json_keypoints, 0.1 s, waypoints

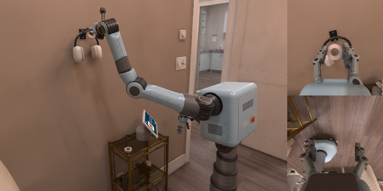R 495 -241 641, -11 0 -99, 0 -100 0, 104. L 603 519 1478, 99 -12 -8, -13 -96 -23, 45. Camera -445 1075 1451, 71 -64 -29, -67 -74 -1
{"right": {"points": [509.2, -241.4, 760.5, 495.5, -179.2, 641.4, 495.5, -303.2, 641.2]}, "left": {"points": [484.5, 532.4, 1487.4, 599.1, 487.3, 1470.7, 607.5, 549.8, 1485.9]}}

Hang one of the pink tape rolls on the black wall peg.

{"right": {"points": [507.0, -241.1, 761.2, 494.7, -179.1, 641.9, 494.7, -303.1, 641.9]}, "left": {"points": [484.5, 532.4, 1487.4, 599.9, 493.0, 1472.1, 606.8, 544.1, 1484.6]}}
